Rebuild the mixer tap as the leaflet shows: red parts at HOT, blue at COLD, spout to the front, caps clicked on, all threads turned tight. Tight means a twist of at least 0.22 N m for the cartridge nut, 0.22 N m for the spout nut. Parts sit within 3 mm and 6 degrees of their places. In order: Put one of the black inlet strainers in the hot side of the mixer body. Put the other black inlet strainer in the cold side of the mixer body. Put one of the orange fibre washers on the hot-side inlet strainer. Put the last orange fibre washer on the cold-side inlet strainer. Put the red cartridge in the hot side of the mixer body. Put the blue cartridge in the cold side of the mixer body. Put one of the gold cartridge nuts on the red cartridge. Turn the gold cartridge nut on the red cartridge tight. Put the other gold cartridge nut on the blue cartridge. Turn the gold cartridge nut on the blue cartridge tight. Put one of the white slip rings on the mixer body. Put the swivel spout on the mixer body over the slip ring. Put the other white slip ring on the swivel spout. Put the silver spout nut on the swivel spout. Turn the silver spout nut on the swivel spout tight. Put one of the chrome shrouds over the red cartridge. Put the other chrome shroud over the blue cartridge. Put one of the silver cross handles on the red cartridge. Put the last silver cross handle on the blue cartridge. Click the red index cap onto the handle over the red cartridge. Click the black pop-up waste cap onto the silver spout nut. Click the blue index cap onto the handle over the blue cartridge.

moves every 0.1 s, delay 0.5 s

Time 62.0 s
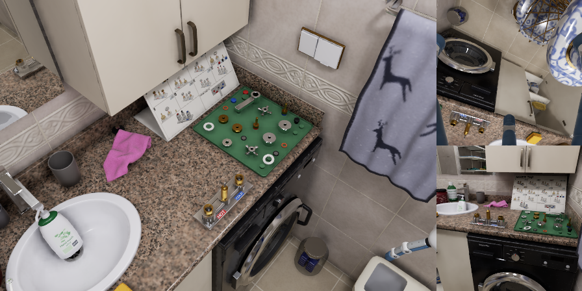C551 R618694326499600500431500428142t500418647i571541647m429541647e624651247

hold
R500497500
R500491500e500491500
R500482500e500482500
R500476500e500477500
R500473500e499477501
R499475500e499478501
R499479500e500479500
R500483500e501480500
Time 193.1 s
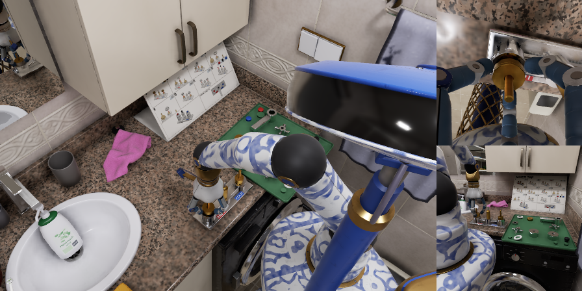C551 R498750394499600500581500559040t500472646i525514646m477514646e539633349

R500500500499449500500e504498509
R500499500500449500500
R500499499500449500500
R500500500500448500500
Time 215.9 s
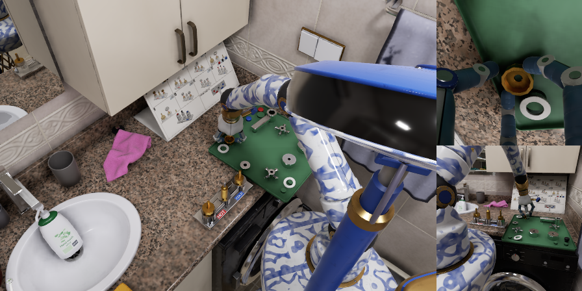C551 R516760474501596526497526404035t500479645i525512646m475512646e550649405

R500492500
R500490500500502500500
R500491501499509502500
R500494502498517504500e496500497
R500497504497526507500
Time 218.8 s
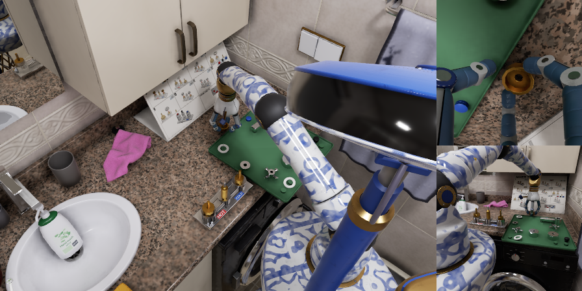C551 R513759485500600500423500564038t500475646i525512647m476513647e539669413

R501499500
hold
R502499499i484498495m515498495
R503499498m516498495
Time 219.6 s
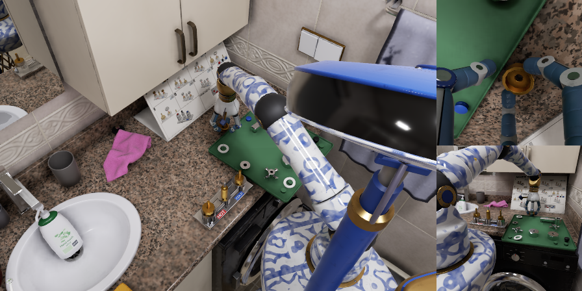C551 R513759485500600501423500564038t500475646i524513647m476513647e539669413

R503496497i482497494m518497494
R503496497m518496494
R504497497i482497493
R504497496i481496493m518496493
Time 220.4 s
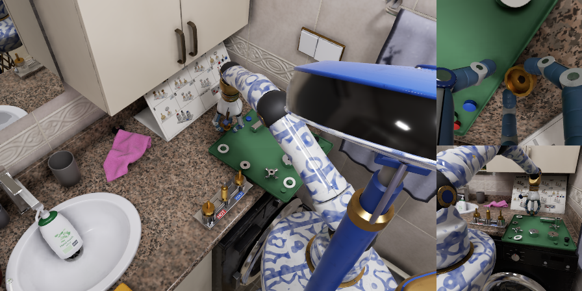C551 R516757483500600501423500564038t500475646i524514648m476514647e540665412

hold
R502500499m521495492
Ri480496492
hold
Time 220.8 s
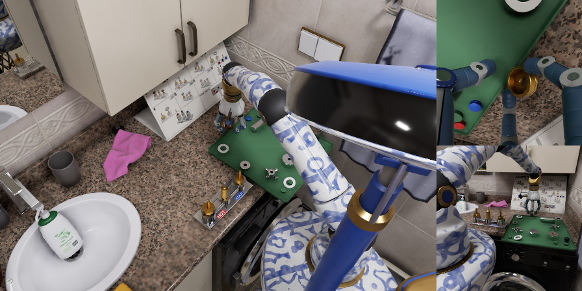C551 R518756482500600501423499564038t500475646i524514647m476514647e541662410

Ri479496491m522494491
hold
hold
R501499499i479496491
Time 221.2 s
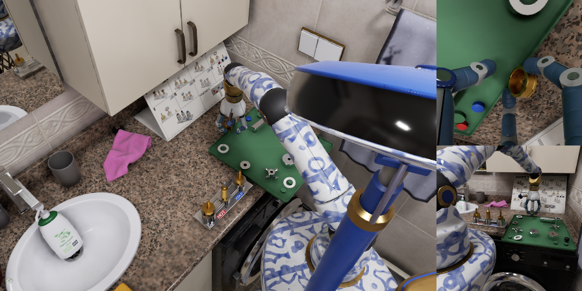C551 R518756481500600501423500564037t500475646i524513647m476514647e541661410

Ri478496491m523495490
R503498497
R505497496501500501500m524496490
R507497494502500503500
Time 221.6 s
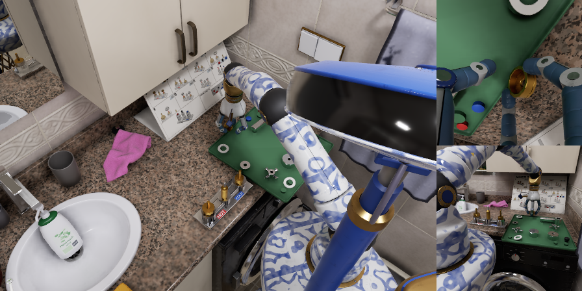C551 R518756481500600501423500564037t500475646i523513647m476513647e541661410

R509498492503500504500m525496490
R510500491504500504500i477497491
R511501491504500505500
R510502491504500506500m526497490
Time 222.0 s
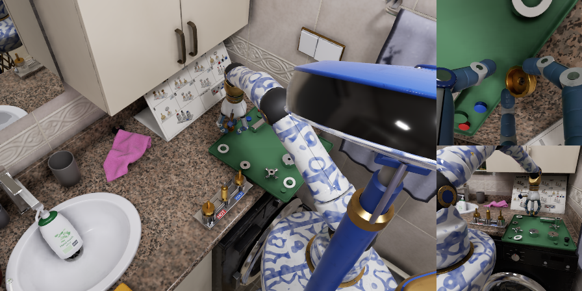C551 R519756480500600501423500564036t500475646i523512646m476512647e541661409

R510503492504500505500
R509503492504500504500i476497491
R508503494503500503500m527497490
R505504496501500502500
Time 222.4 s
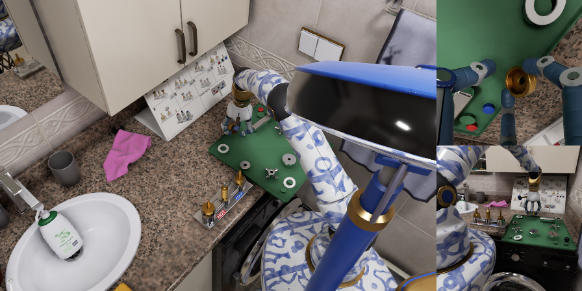C551 R523756477494600506424492564036t500475646i523512646m476512647e545654406

R502505498
R501505499500500500500i475497490m527498489
Rt500497500i477499491m524499490
Rt500493500i480501491m521502491
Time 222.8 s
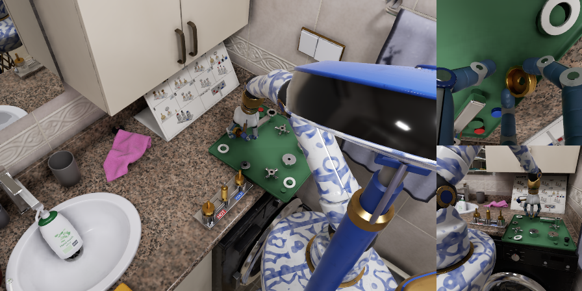C551 R527757474487598512424482563037t500475646i524512647m476512647e550648403

Rt500494500i481502491m520502491
Rm519502491
R500500500i481500492m518501492
Ri482499493m517500492
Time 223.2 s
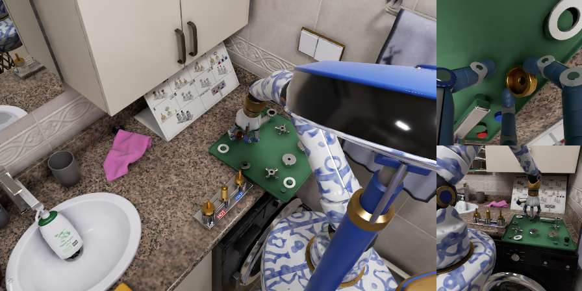C551 R528759473486598513425481563037t500474646i524513647m477512647e551647404

Rm516499493
Ri483499494m516498494
Ri484499495m515498495
Ri485498495
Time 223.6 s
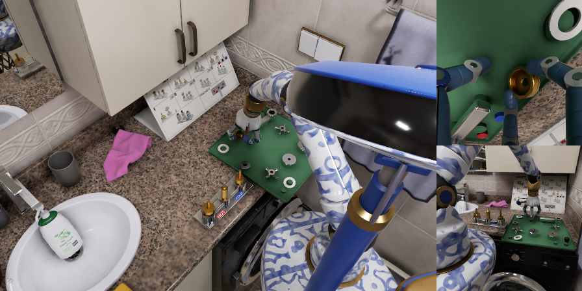C551 R528759473486598513425481563044t500468646i525516646m477516646e551647404

Rm514497495
Rt500502500i494499499m505498499
Rt500504500i500499501m499498501
Rt500504500i502499501m497499501
Rt500504500i502499500
Rt500501499i497497499m502498499
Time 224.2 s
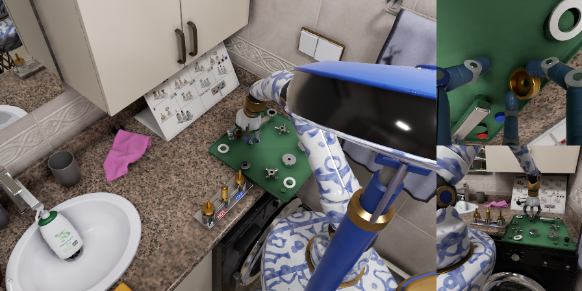C551 R528759473486598513425481563045t500468646i524517645m476518645e551647404

Rt500504499i492495498m508495498
Rt500505498i491495497m509495497
Rt500500501i501500501m499500501
Ri503501502m497502502
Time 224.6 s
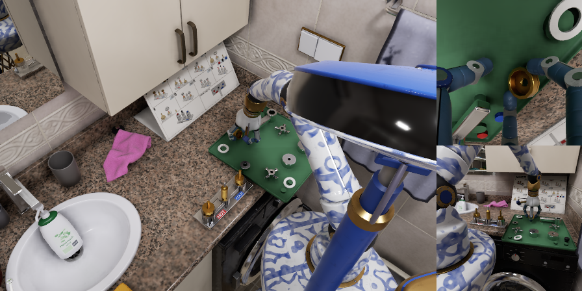C551 R528759473486598513425481563044t500471646i526516646m474516646e551647404

Rt500500501i499499501m500500501
Rt500500501i500500501m500500501
Rt500502500i498499500m502499500
Rt500499501i501501501m500500501
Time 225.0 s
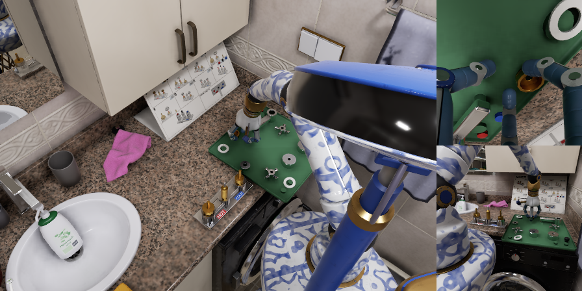C551 R528759473486598513425481563032t500476645i521512645m479512644e551647404

Rt500499500
R501500499t500499500i501501500
R502501499
R502501498
R503500498e498499498
R503499497
R503500497
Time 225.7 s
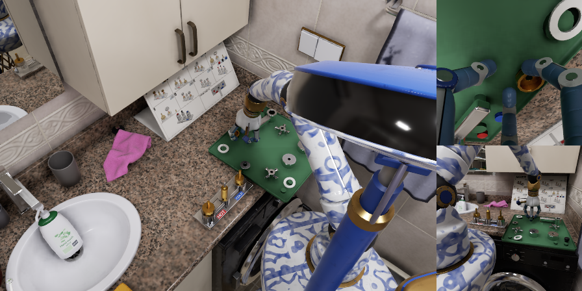C551 R528759473486598513425481563034t500475647i522512647m478513647e551647404

R503500497
R503500497
R503501497
R503501498
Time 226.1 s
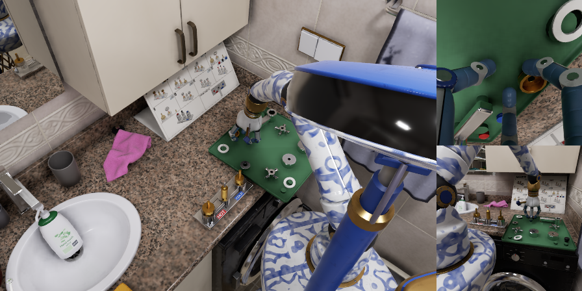C551 R529759473486598513425481563035t500474647i522513647m478513647e551647403

R503501498
hold
hold
hold
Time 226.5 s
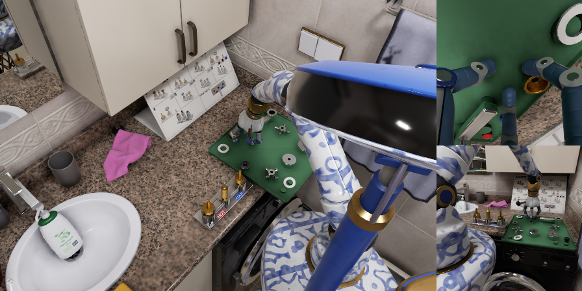C551 R530759471486598513425481563035t500474647i522513647m478513647e552646403

R501496500
R501491500t500497500i502501500m498501500
R500484500t500494500i505503500m495503500
R500480499500502501500m495503500
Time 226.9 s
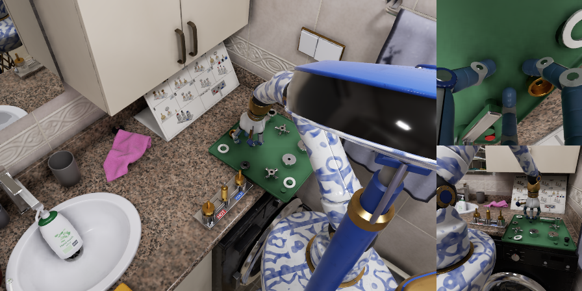C551 R531760470486598513425481563035t500474647i522513647m478513647e552645403

R500483500498511504500
R500489500496520507500
R499493502494528509500
R498494502492533511500
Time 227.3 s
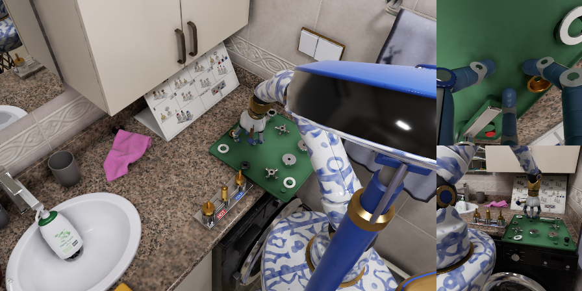C551 R531757471486598513425481563037t500473647i523513647m477513647e553644402

R498496503491535512500
R497498504490535512500
R495499504489535513500
R493500505489535513500e498504504
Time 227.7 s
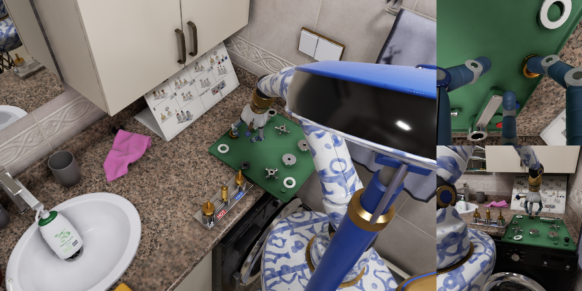C551 R531751470481597513441479578047t500469647i527516647m473516647e554641399

R492500506488534512500
R492500506486534512500
R492500507485533512500
R493500506485532512500
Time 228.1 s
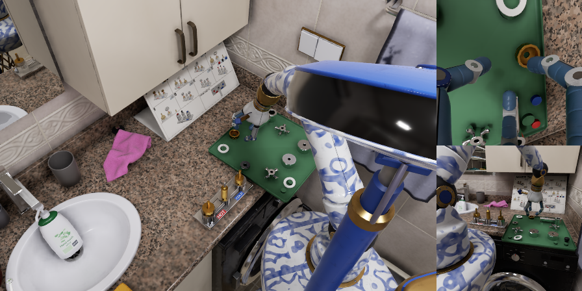C551 R529750472470595511492486599047t500468647i527516647m473516647e556641400

R493501506483532512500
R493500506482532512500
R493500506482532512500
R493501505481532512500
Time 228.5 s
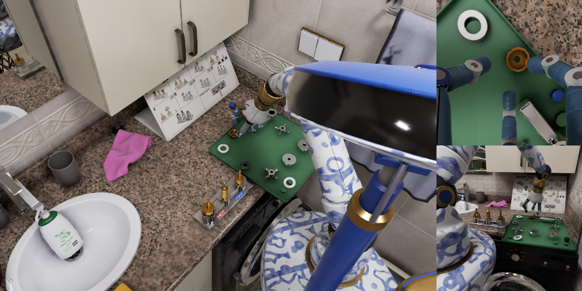C551 R526749474459591512543508590047t500468647i527516647m473516647e555644402

R495502504480530512500
R496503503479528512500
R497504503482524510500
R498504502486519508500
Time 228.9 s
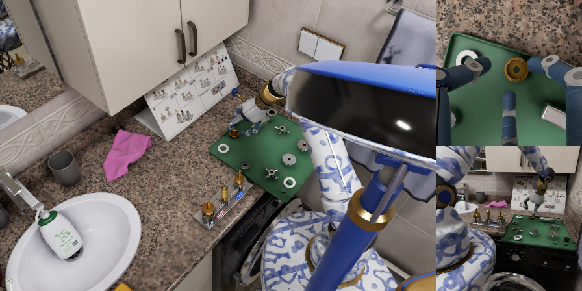C551 R522749477449585511575538555047t500468647i527516647m473516647e555646406

R499505501492510505500
R500505500
R500503500500501500500e496503500
hold
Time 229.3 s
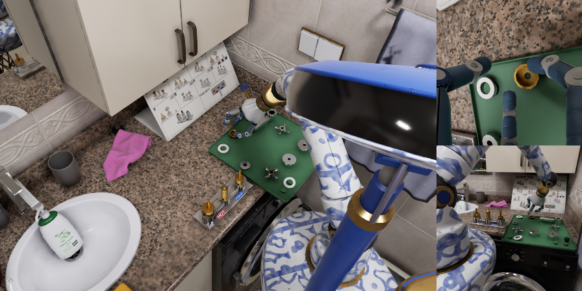C551 R519750479439579511579561505047t500468647i527516647m473516647e556649409

hold
hold
R501503500t500499500i501501500m499501500
R501507500
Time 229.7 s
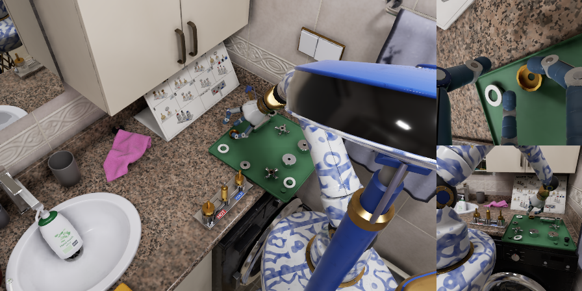C551 R519752479436576511575565488047t500468647i527516647m473516647e557651411

R501510500t500499500
R501511500
R501509500500501500500
R500507500
R500505500
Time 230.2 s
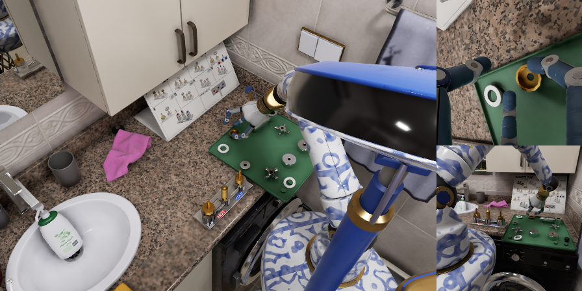C551 R519753479436576511575565488047t500468647i527516647m473516647e556652411

R500503500
hold
hold
R500500500t500503500i498498500m503498500
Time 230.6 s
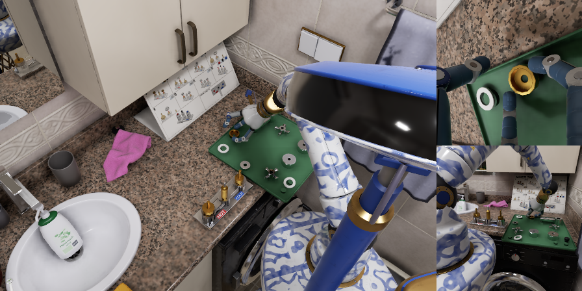C551 R519757479436576511575565488049t500467647i528517647m472517647e556654413

Rt500505500i496497500m505497500
R501501500t500505500i496497500
Rt500505500i496498500m504497500
R500500500t500502499i496499499m504498499
Rt500504498i492497497m508496497
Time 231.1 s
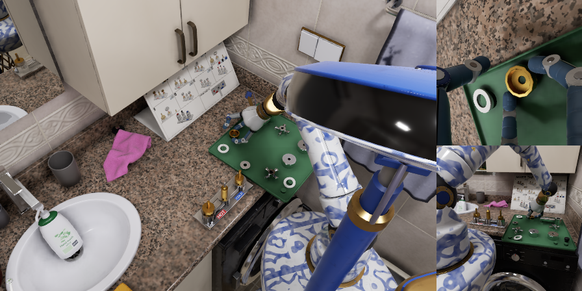C551 R519759479436576512575565487049t500467647i528517647m472517647e556655414

Rt500504498i492496497m509496496
Ri492496497
Ri492497497
hold
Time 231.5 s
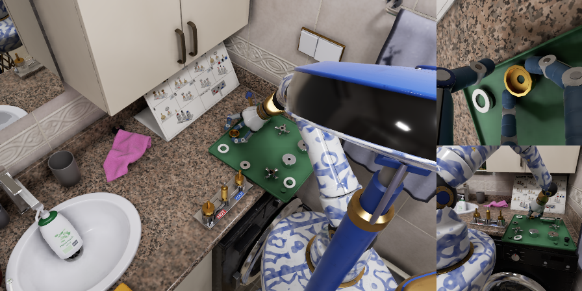C551 R520759479436576512575565487040t500474647i526514647m475514647e556655414

hold
R500498500
R500496500
R500492500
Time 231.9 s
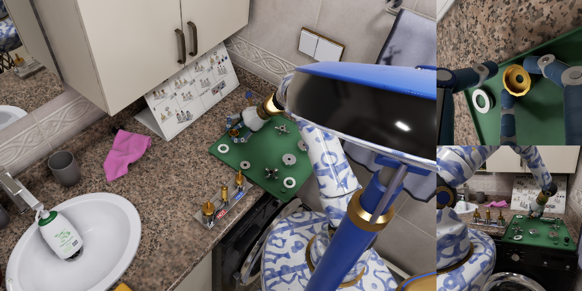C551 R519759479436576512575565487035t500478645i525512646m476511646e556655414

R500489500501499500500
R500490500504495498500
R500492500509489495500
R500494500516481492500
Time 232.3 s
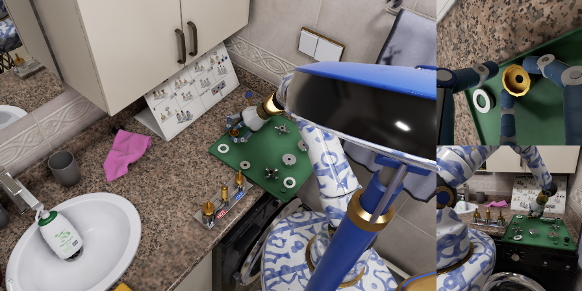C551 R519759479436576512575565487035t500478645i525511646m476511646e556655414

R499496500521474490500
R499496501522469489500
R499496501522469488500
R498497502522468488500e492497493
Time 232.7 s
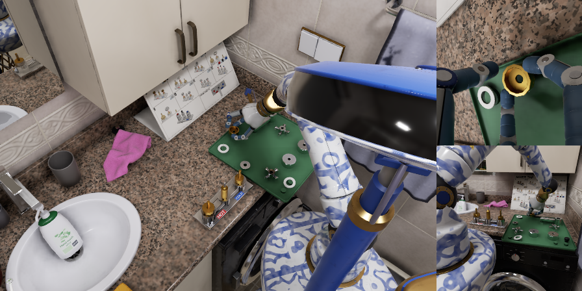C551 R519755479438577512577563494035t500478645i525511646m476511646e556653412

R497498501520468488500
R497499502519468487500
R497499503518467487500
R496499503518466487500
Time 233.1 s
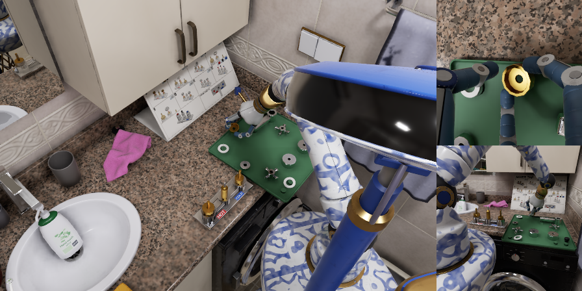C551 R519753480445582513578546542035t500478645i525511646m476511646e555651409

R496501503517466488500
R496500503516467488500
R497500503515466487500
R497500503514465487500
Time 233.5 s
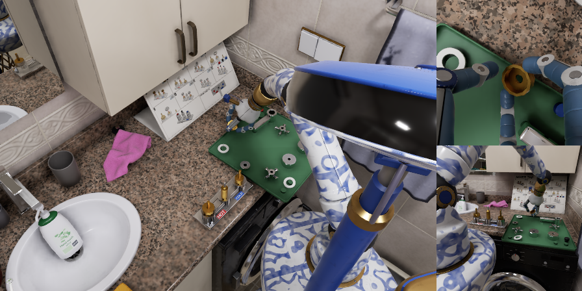C551 R518753480453587514557518580035t500478645i525511646m476511646e552650407

R497501503513465487500
R498502503512465487500e491504498
R498502501510465486500
R498502501508471488500
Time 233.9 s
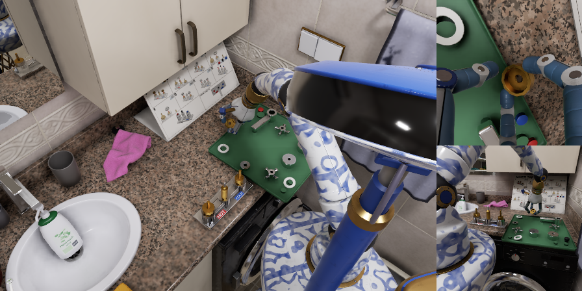C551 R517753482464592516504484599035t500478645i525511646m476511646e550650406

R498503500506478492500
R499504500504487496500
R500505500
R500505500
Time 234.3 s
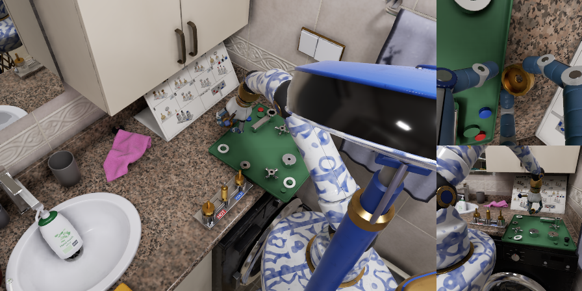C551 R516754483474595517449472581035t500478645i525511646m476511646e548651406

R500503500
hold
hold
R501500500
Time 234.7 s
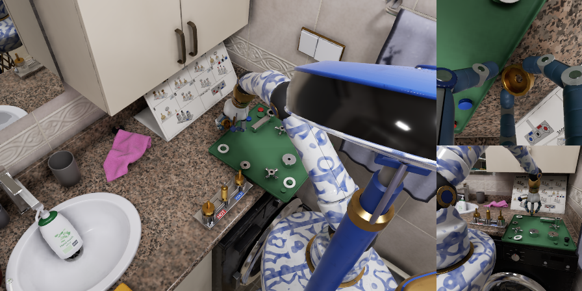C551 R516756484479596518426473561035t500478645i525511646m476511646e546652406

R501501500
R500502500
R501502500
R502501499
R503500498
R504500497
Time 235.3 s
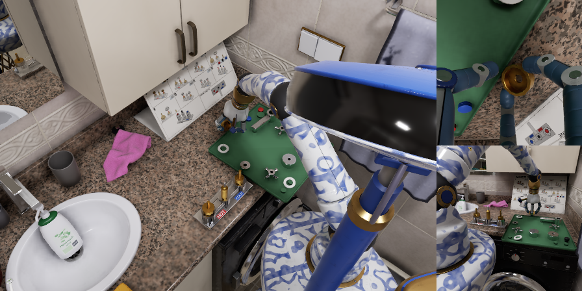C551 R516757484479596518426472562035t500478645i525511646m476511646e546653406

R504500497
R505500497
R505500497
R504500496
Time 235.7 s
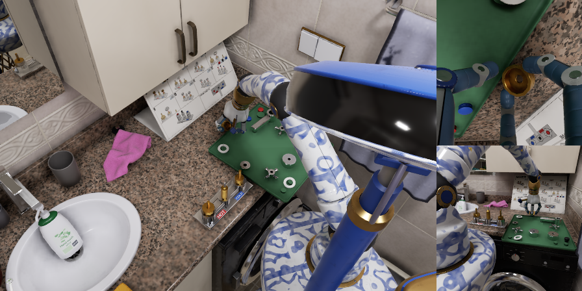C551 R516758484479596518426472562035t500478645i525511646m476511646e546653407

R504500497
R504501497
R504501497
R503501497
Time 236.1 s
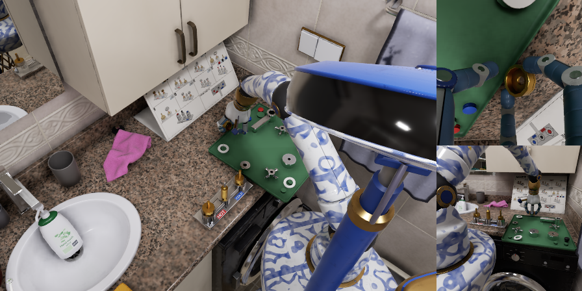C551 R518757482479596518426472562035t500478645i525511646m476511646e547652406

R502502498
hold
R501501499
hold
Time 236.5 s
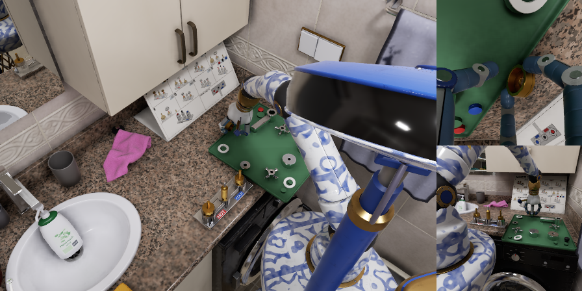C551 R519758481479596518426472562035t500478645i525511646m476511646e548650405

hold
hold
R500501500
R500501499
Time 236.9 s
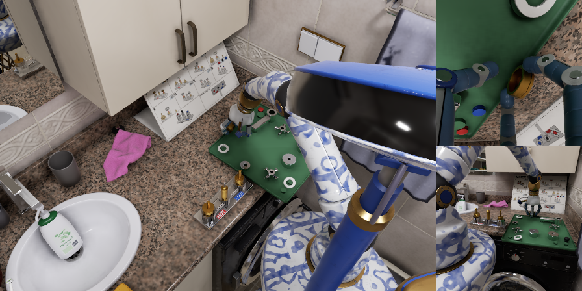C551 R520758480479596518426472562035t500478645i525511646m476511646e549650405

R501502499
R501503499
R501503499
R501503499
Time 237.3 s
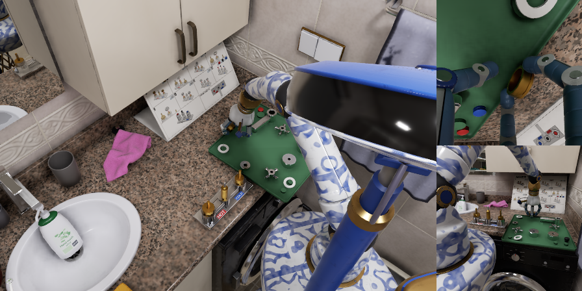C551 R521758480479596518426472562035t500478645i525511646m476511646e549650405

hold
R500501500
hold
hold
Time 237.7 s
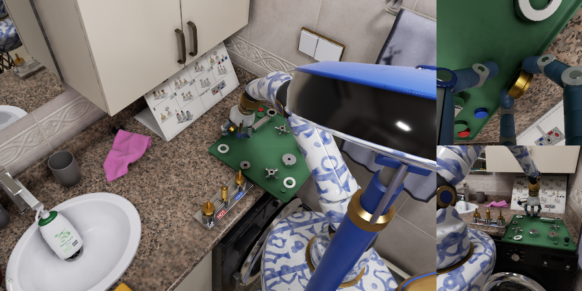C551 R521759480479596518426472562035t500478645i525511646m476510646e549650405

R501500499
R502500498
R503500497
R505500496
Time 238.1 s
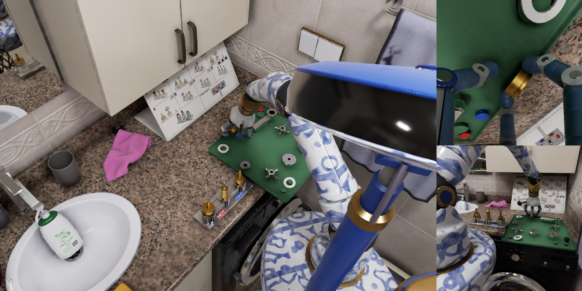C551 R521760479479596518426472562034t500478645i525511645m476510646e549650406

R506499495
R507499495
R507500495
R506499496
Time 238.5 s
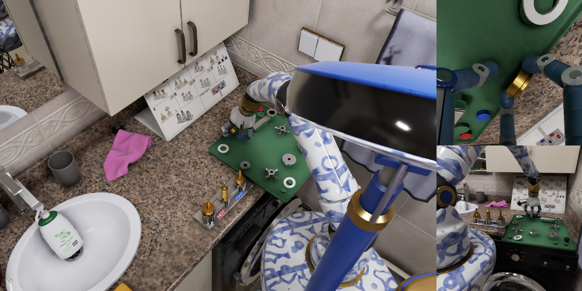C551 R522760479479596518426472562035t500478645i525511646m476510646e549650405

R504499496
R502499498
R502499498t500498500i495501499m505501499
R503500497t500493501i500504500m500504500
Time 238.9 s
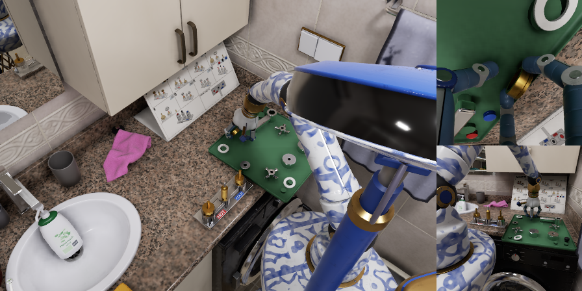C551 R524760477479596518426472562035t500478645i525511646m476510646e551648405

Rt500490502i503505501m496506501
Ri503505501
Rt500493502i503504501m496504501
Rt500493501i502502500m498502500
